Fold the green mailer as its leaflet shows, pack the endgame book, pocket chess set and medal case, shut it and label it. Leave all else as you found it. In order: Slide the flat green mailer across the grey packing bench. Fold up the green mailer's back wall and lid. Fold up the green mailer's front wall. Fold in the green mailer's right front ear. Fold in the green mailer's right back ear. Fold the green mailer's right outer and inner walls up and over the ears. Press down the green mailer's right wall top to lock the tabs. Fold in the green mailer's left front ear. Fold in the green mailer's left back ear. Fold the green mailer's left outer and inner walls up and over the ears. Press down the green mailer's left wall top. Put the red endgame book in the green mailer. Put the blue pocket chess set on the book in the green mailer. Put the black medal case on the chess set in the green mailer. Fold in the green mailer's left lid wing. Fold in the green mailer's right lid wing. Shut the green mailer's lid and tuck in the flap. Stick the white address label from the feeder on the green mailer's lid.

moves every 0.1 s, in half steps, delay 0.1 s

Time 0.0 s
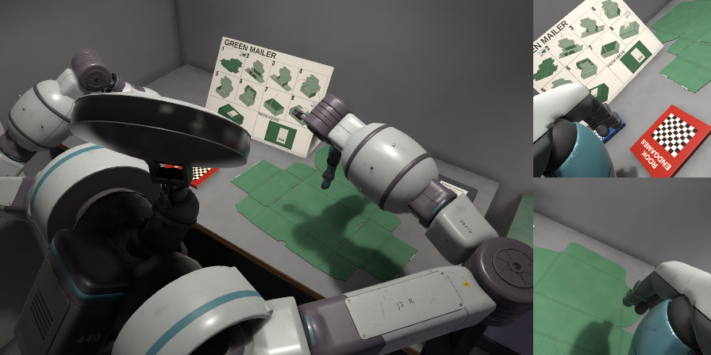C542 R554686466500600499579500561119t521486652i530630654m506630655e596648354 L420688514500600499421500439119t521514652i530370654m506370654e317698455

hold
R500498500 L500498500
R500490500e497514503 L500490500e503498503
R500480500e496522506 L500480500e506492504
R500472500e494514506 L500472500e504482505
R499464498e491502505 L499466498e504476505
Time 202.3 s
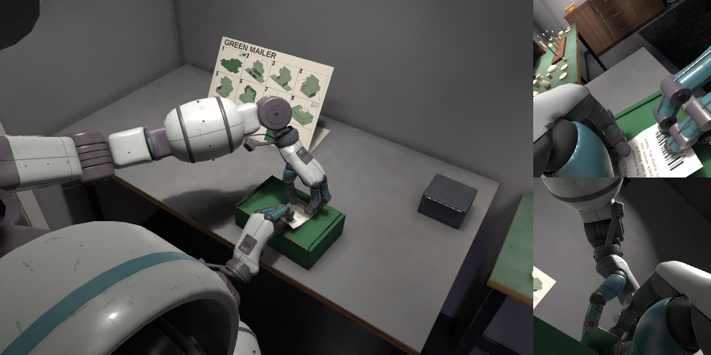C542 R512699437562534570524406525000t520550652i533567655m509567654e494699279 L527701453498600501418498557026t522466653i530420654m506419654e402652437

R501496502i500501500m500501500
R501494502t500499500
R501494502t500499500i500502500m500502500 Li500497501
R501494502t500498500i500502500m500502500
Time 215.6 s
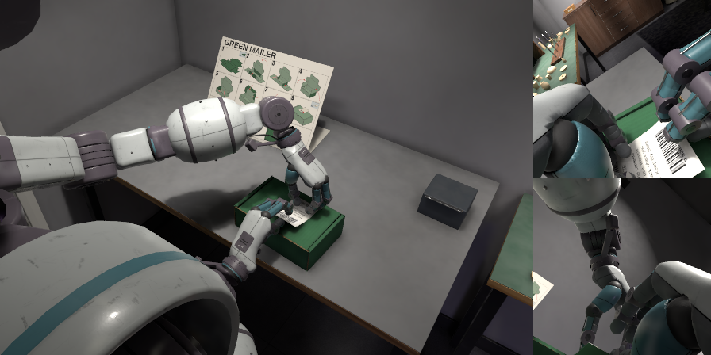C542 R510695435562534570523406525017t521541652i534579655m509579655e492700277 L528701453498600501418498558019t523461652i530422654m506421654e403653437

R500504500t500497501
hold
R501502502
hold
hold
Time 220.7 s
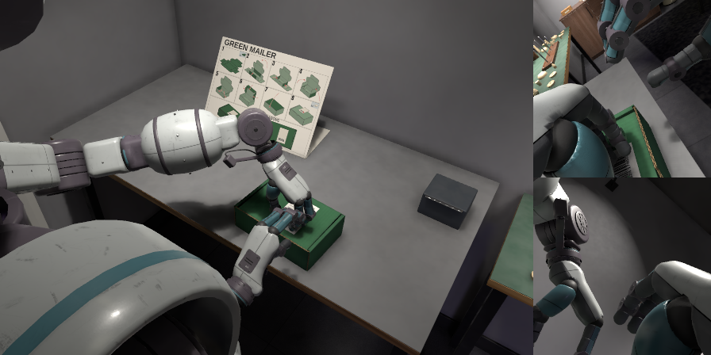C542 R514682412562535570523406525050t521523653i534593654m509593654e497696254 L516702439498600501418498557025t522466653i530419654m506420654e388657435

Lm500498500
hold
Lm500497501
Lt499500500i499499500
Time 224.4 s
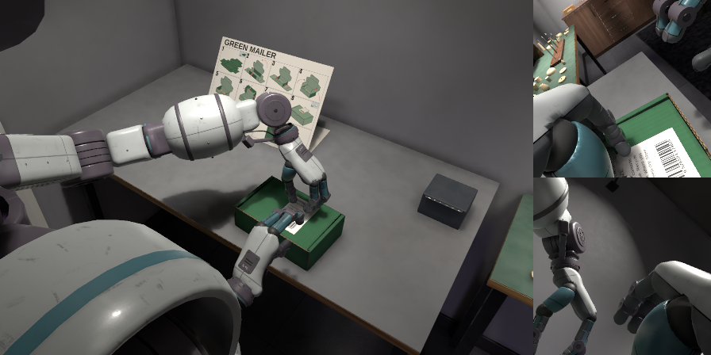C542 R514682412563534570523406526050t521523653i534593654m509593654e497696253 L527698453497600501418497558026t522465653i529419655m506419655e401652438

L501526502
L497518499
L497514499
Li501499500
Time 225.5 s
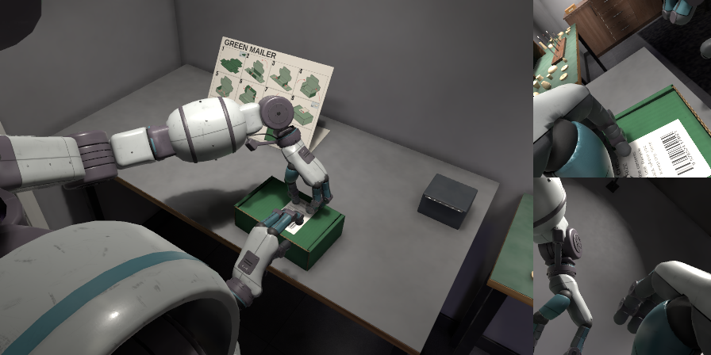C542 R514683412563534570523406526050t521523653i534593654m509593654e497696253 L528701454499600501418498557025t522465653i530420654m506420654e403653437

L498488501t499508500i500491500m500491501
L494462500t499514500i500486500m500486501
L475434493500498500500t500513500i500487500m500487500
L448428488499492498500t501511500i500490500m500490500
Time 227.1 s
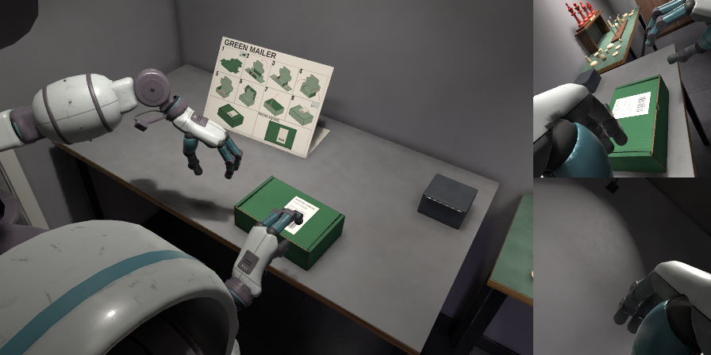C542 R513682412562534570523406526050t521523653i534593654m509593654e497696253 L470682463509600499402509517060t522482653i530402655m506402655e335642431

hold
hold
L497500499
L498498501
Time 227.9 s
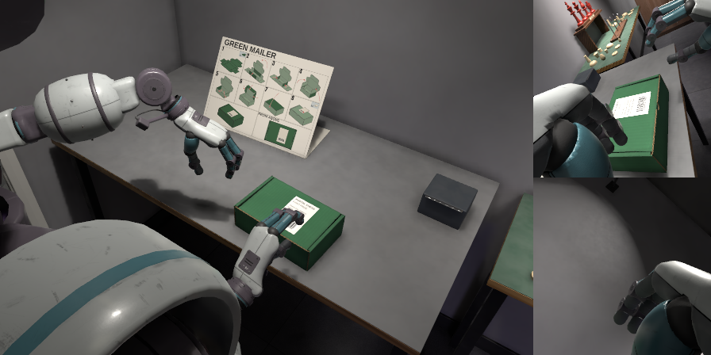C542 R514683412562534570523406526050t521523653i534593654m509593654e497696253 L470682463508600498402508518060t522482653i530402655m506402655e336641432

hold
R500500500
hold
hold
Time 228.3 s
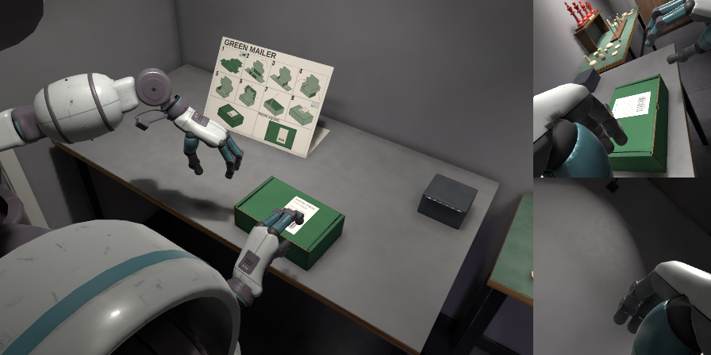C542 R514682412562534570523406526050t521523653i534593654m509593654e497696253 L470682463508600498402509518060t522482653i530402655m506402655e336641432

hold
hold
hold
hold
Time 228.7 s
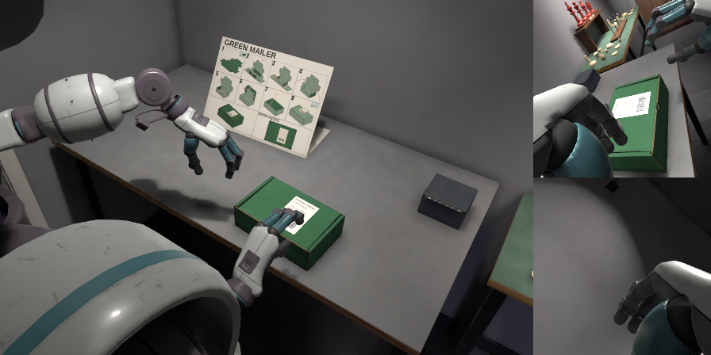C542 R514682412562534570523406526050t521523653i534593654m509593654e497696253 L470682463508600498402508518060t522482653i530402655m506402655e336641432

done
